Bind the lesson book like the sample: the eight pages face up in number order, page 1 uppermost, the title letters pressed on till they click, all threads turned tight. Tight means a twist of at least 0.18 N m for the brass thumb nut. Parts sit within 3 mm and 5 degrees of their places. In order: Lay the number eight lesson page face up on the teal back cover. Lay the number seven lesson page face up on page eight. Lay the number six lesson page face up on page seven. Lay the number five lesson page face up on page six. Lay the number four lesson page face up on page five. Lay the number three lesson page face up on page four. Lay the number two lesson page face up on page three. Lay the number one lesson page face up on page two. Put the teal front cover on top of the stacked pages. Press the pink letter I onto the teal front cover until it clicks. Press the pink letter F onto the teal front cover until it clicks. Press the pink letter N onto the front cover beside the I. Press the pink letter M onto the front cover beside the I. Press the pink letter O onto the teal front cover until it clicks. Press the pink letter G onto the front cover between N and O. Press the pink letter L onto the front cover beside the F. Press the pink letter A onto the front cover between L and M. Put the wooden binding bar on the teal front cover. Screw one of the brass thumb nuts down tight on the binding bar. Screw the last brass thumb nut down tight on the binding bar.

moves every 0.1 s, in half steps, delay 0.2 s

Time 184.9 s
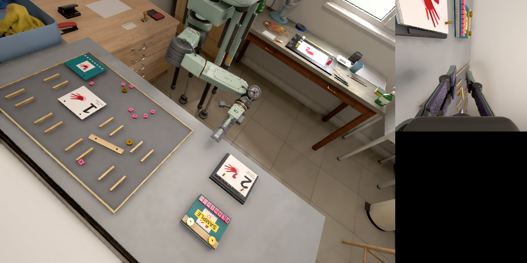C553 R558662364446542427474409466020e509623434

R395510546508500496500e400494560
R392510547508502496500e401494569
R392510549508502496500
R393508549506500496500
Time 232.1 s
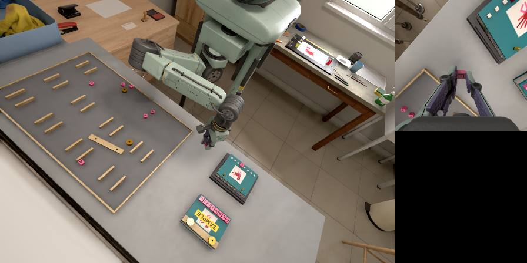C553 R566669349499600501510501400018e489615395

R601502453498546499500
R599500454498546499500
R603498454498548499500e592512433
R603500454498546499500
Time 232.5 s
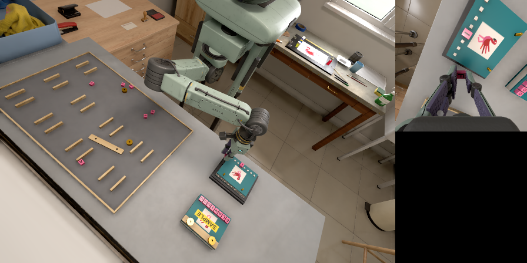C553 R585670340499600501481501402018e506614378

R601504455498546499500
R596502457498544499500
R569514467498532499500
R536526481498518499500e534504489
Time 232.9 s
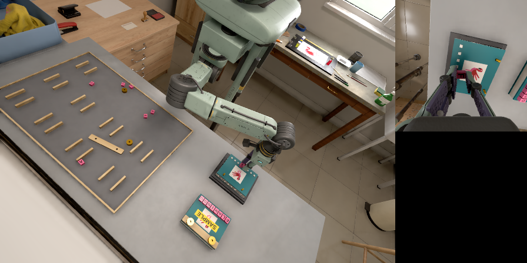C553 R609670330499600501446500416018e527616366

R513522492
R503508497
hold
hold
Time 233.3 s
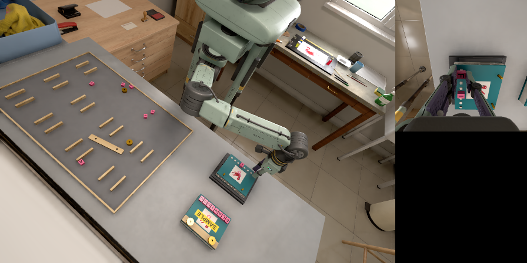C553 R614674327499600500439500420018e532617364

hold
R501506498501502498500
R503512499
R501512498
R499508497
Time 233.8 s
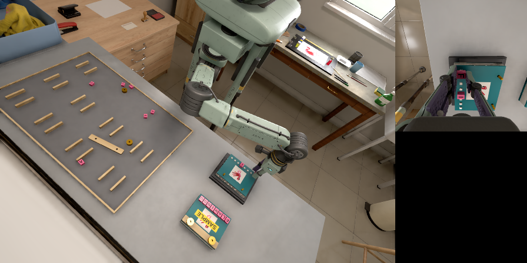C553 R614675327500600501439501421018e531618364

R498510499
R500516500
R500524500
R500534500
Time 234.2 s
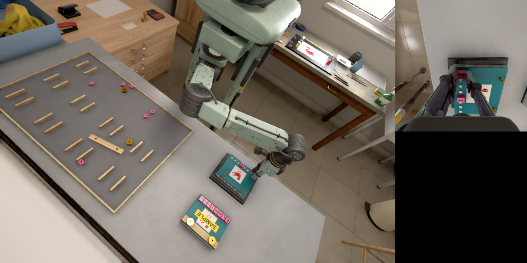C553 R614676327500600500439501421018e531619364

R500536500
hold
hold
R498516499502500501512
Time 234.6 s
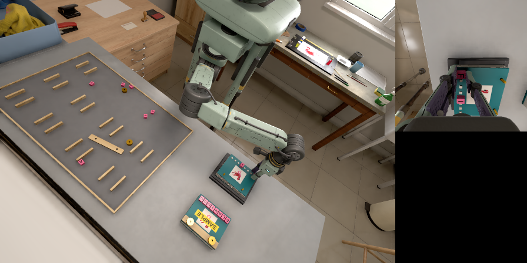C553 R614677327500600499439500421018e531620364

R498502499e499494502
R498498499
R497494501
R494476504
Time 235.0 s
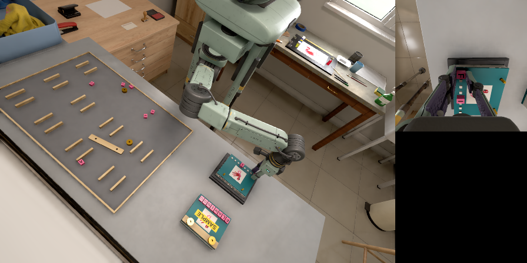C553 R614676327500600500439500421030e531619364

R483458511
R454460528500496500500e453478524
R427476544500492500500e423482537
R409492553500490500500e406494543
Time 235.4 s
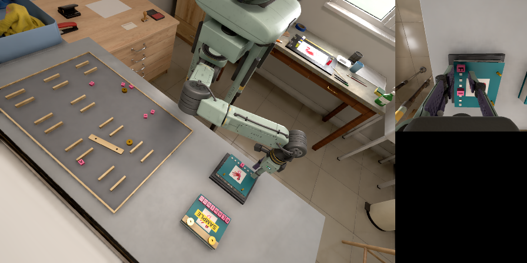C553 R607669331500600500440500420030e527616366

R408500557502488501503e407500548
R407502558502488501500e407504554
R408502557502490501500e411506560
R405504558502490501500e411512566
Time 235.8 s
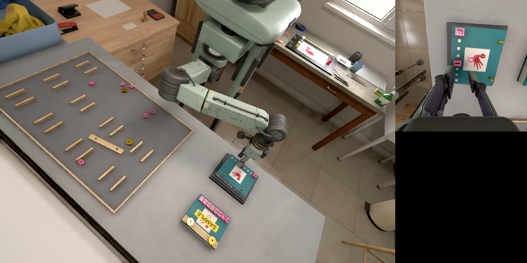C553 R591669341500600500446500416033e507615377

R405504558502490501500e415514572
R405502558502488501500e417518579
R403502557502488501500e421522585
R405504558502490501500e428526589
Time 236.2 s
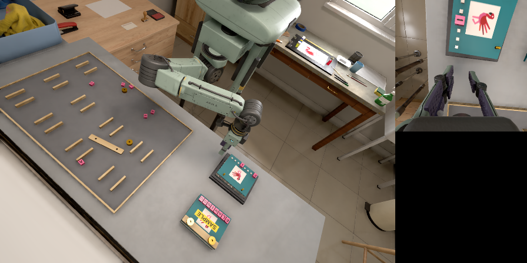C553 R571669353501600499452500412034e489618392

R405504558502490501503e432530595
R405502560502488501500e439536601
R405502558502488501500e447532607
R405502558502490501500e458508625
